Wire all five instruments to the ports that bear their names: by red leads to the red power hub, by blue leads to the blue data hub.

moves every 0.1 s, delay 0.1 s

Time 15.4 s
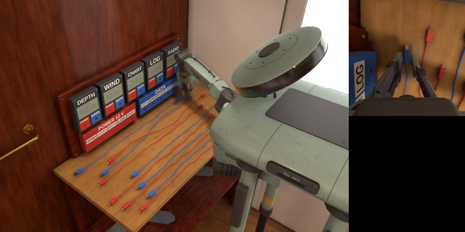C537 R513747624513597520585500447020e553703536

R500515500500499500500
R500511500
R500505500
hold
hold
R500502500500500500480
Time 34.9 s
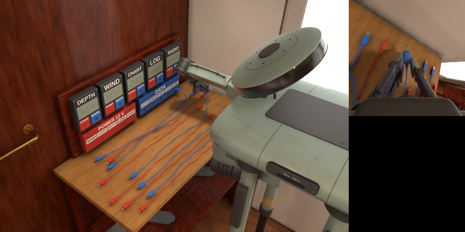C537 R535731612556571543582448477014e573690531

R474491495503482476500
R473494495503482476500
R474497495502483476500
R473501495503484476500
R472504495503483476500
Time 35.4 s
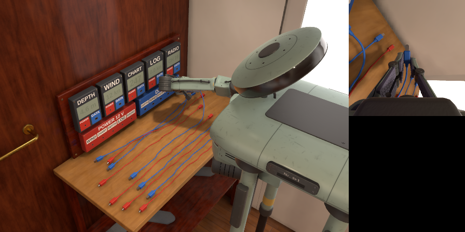C537 R521729609564540566556417496014e562684533

R473507495503483476500e479493503
R474509495502482476500e480492502
R474511496502482476500
R474514496503483477500
R473519496503486480500
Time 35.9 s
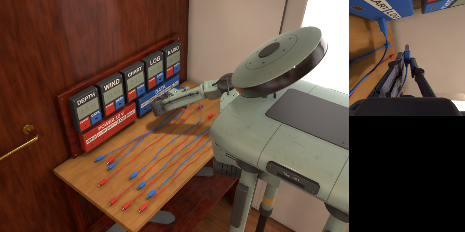C537 R507734607550510586515401502014e551681535

R473523497501489484500
R477524501500494491500
R482522503
R487515506e486511501
R489507507500499501500
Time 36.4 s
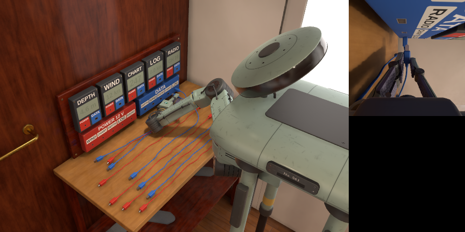C537 R495745608542501591499400502014e540689537

R493501505
hold
hold
hold
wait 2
R498500501
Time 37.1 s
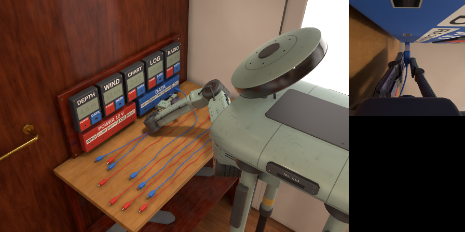C537 R494745609541502591500400502014e539690536

R496500503
R496500503500501500500
R496500503
R496500503
R496500503
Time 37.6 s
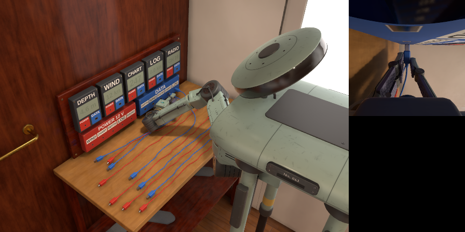C537 R492745611542501591500400502014e537691536

R496500502
R496500503
R496500504
R496500504
R495500505500499500500
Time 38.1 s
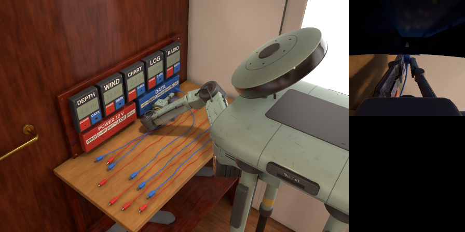C537 R490745611543501590500400502014e535692536

R495500505
R494500506
R493500506
R493500507
R493500507
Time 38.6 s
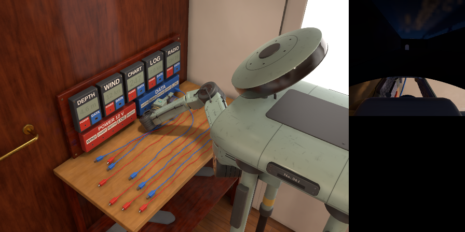C537 R489745612543501590500400502014e534693536

R492500507
R491500508
R499502501500500500500
R500501501500498500500
hold
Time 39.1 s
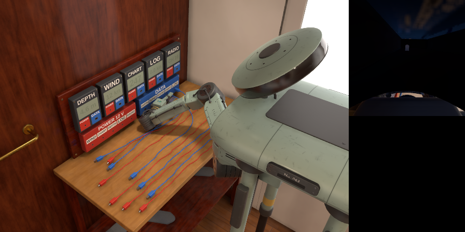C537 R489745613543501590500400501014e534693537

hold
hold
hold
R500500500500500500500
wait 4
R500500500500500500510
R500500500500500500506
hold
